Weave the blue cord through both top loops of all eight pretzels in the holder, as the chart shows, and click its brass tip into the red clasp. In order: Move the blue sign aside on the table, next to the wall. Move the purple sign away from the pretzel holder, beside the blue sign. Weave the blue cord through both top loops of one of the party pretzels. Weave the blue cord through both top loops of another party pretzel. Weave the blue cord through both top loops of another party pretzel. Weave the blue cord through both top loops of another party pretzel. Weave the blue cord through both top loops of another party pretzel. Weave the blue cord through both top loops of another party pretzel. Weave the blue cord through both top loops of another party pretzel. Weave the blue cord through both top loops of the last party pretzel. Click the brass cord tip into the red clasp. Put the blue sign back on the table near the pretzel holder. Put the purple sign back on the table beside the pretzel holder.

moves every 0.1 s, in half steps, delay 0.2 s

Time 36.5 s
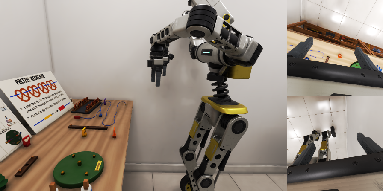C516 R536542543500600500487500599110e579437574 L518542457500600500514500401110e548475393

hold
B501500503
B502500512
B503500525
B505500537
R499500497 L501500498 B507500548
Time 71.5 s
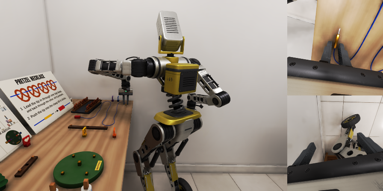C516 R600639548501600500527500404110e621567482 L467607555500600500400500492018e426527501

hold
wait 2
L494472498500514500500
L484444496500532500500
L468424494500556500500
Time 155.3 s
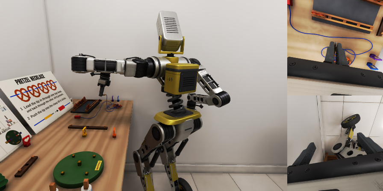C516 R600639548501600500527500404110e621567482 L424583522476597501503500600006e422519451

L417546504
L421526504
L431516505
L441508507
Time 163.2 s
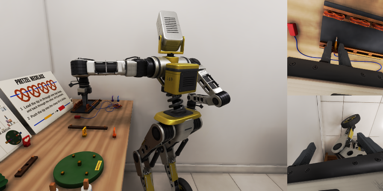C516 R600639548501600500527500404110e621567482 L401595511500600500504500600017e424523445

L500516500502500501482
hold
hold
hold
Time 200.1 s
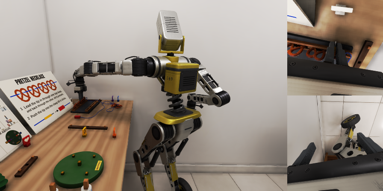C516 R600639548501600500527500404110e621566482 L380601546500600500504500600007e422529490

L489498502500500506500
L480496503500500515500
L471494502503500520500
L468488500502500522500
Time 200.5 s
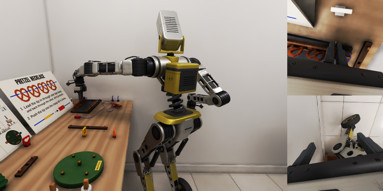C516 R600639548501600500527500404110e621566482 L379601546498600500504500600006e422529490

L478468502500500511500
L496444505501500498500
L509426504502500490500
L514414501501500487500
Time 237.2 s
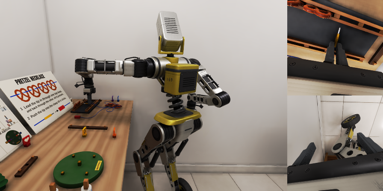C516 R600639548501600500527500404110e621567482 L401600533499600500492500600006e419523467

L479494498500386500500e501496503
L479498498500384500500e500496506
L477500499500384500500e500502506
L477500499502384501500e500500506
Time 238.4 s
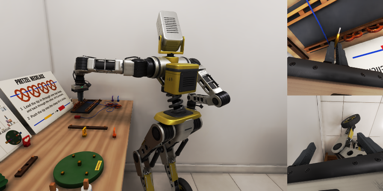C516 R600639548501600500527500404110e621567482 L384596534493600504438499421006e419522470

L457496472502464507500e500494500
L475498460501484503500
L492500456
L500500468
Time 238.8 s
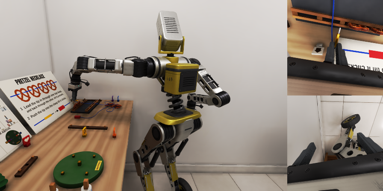C516 R600639548501600500527500404110e621567482 L371594531483599501493500400006e419521473

L502500484500500500500
hold
hold
hold
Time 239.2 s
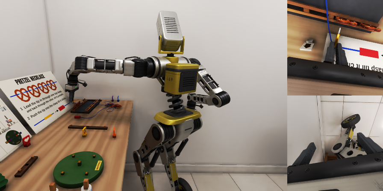C516 R600639548501600500527500404110e621567482 L370594525483598501496500400006e419521467

L513506501500500489500
L528510500499500480500
L532508500497500480500
L528506500498500482500
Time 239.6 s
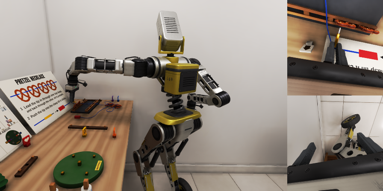C516 R600639548501600500527500404110e621567482 L372595524488599501496500400006e419521467

L526506499501500487500
L526504499500500494500
L522502500499500497500
L514502501
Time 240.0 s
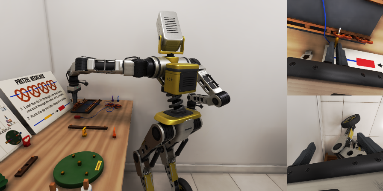C516 R600639548501600500527500404110e621567482 L379596525499600500496500400006e419522468

L506502500
L503502499500500500511
hold
hold
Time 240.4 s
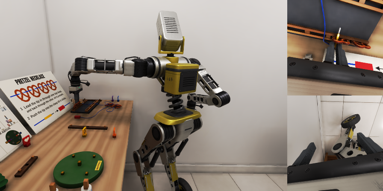C516 R600639548501600500527500404110e621567482 L381597525500600500496500400006e419522467

hold
L500496500
L498482499
L497468501
L502466501
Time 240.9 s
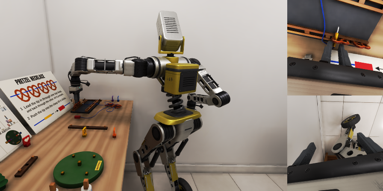C516 R600639548501600500527500404110e621567482 L382597525500600500496500400017e419522466

L508470501500500500507
L528480506
L544492515e502492490
L541504512e501494492
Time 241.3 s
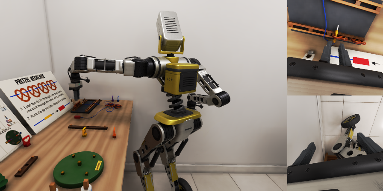C516 R600639548501600500527500404110e621567482 L382590525500600500496500400025e420520465

L526514504e502496494
L511524500
L503528499
L500518500
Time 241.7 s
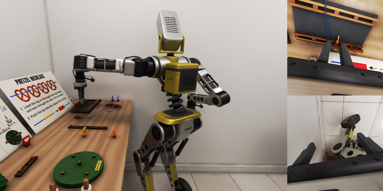C516 R600639548501600500527500404110e621567482 L389589527499600500496500400024e420519463

hold
hold
L500502494500500500493
L500508489
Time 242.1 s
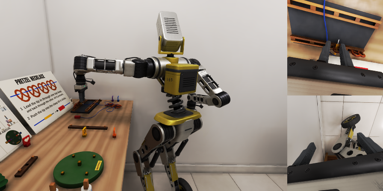C516 R600639548501600500527500404110e621567482 L390594527500600500496500400024e420520464

L499522491
L500532496
L498524499
L500510500500500500482
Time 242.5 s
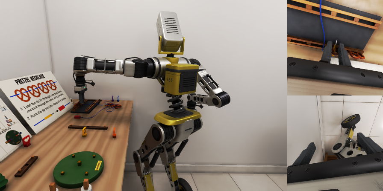C516 R600639548501600500527500404110e621567482 L390597525500600500496500400017e420521463

hold
hold
hold
hold
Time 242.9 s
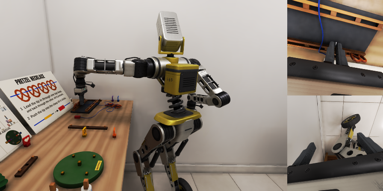C516 R600639548501600500527500404110e621567482 L390599525500600500496500400006e420522463

L511498500
L522498498
L530498499
L533498498
L526502493501500498500
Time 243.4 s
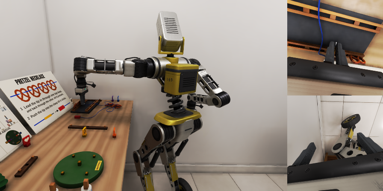C516 R600639548501600500527500404110e621567482 L392599525500600499496499400006e420522462

L518508488
L512516485501500498500
L510520487499500497500
L506516491
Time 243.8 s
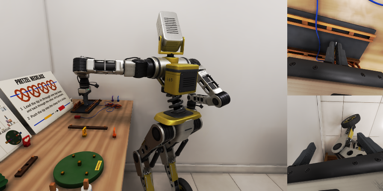C516 R600639548501600500527500404110e621567482 L398600523500600500496500400006e420522459

L503510497500500500511
hold
hold
hold
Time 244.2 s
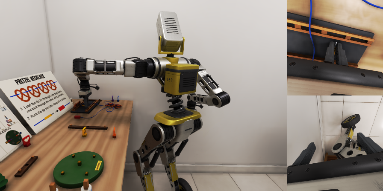C516 R600639548501600500527500404110e621567482 L400603522501600500496500400007e420523458

L497500501
L484498502
L471496502
L465498501501500503500
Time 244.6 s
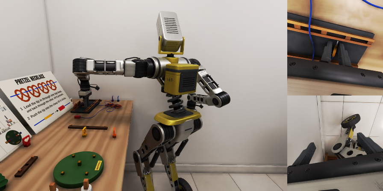C516 R600639548501600500527500404110e621567482 L399603522501600500496500400017e420523458

L467502502
L480502501
hold
hold
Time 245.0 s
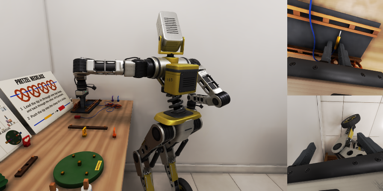C516 R600639548501600500527500404110e621567482 L393603522500600500496500400017e420523460

L499502497
L500502496
hold
L501500498500500500483
hold
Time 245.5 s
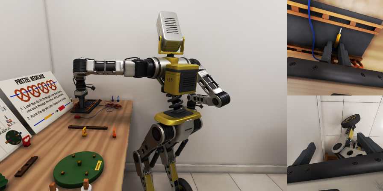C516 R600639548501600500527500404110e621567482 L392603522500600500496500400017e420524460

hold
hold
L500498500500508500500
L500486504500540500500e501492503
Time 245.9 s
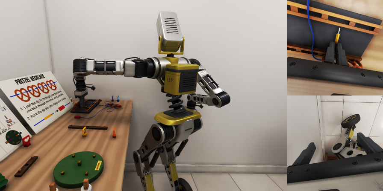C516 R600639548501600500527500404110e621567482 L392603521500600500496500400006e420524459

L503472508500572500500e501484503
L505470509500588500500
L508476507499592502500
L509480506499592502500
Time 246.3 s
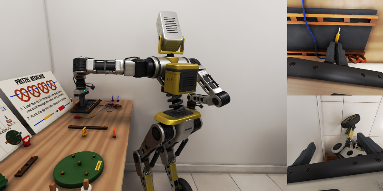C516 R600639548501600500527500404110e621567482 L392600522500600500468500405006e420522460

L509482506500592500500
L509490504498592499500
L510498502498592499500
L511500498500592500500e501496496
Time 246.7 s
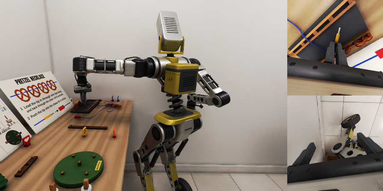C516 R600639548501600500527500404110e621567482 L394595523500600500414500448006e420521459

L512500496500592500500e502496490
L512500496500592500500e502500490
L511500494500592500500e502502490
L510500491500590500500e502500490
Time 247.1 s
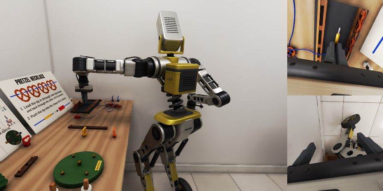C516 R600639548501600500527500404110e621567482 L396595523500600500401500515006e420521458

L509500488500590500500e503498488
L506502490498592499500
L502506490500592500500
L498510489500592500500
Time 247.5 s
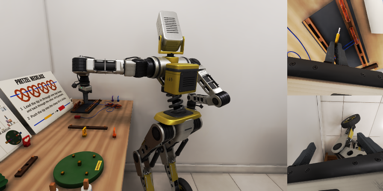C516 R600639548501600500527500404110e621567482 L399595522500600500427500569006e421521455

L498508489500586500500
L498506493500554500500
hold
hold
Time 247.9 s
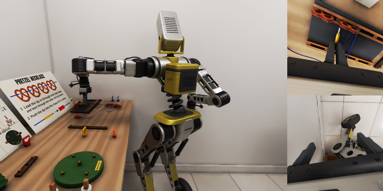C516 R600639548501600500527500404110e621567482 L399597519500600500488500599006e421522453

L499500502500500500500
hold
hold
hold
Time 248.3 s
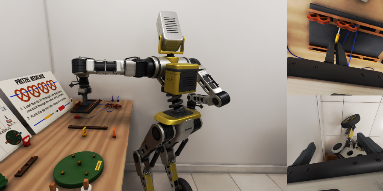C516 R600639548501600500527500404110e621567482 L399597519500600500504500600006e421522453

hold
L495500502
L490500503
L486500503
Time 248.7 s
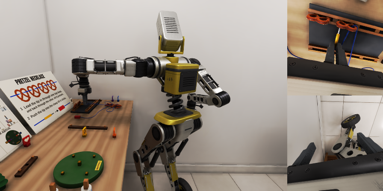C516 R600639548501600500527500404110e621567482 L399597519500600500504500600006e421522453

L480500503
L476500501
L474500501
L474502501
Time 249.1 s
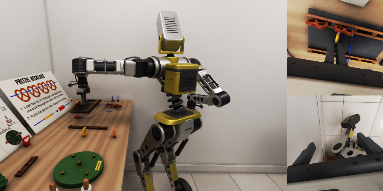C516 R600639548501600500527500404110e621567482 L396597520500600500504500600006e421522455

L474502501
L480502501
L489502500
hold
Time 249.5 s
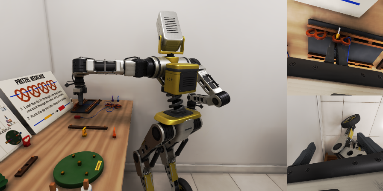C516 R600639548501600500527500404110e621567482 L390597520500600500504500600006e420523457

L499500502500500500512
hold
L500500500
Re502500501 Le500492500
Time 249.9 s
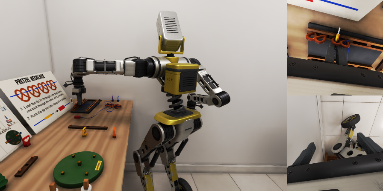C516 R600639548501600500527500404110e621567482 L388598520500600500504500600006e420523458

hold
hold
hold
hold
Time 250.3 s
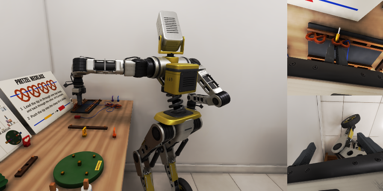C516 R600640548501600500527500404110e622567482 L388598520500600500504500600018e420522458

L500498500
L500484500
L502468501
L500460500
